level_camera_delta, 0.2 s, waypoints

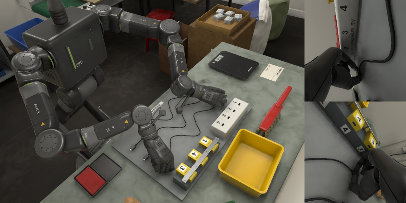R -33 780 426, -18 95 -25, 75 -3 -66, 2, tips 18 34 106, 18 58 107, 6 44 72, -10 40 64, -21 39 58. L 242 766 744, 53 64 56, -75 4 66, 4, tips 13 -34 125, 15 -61 126, 6 -44 74, -10 -40 65, -21 -39 59. Base. Camera 790, -6 71 70, 100 8 0

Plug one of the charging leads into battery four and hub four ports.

R500501501500500500498t500503499i500497499m500500497r500500496l501500496 L500502501500500501496t502491497i502510496m500500496r500500496l501500495 B500500500
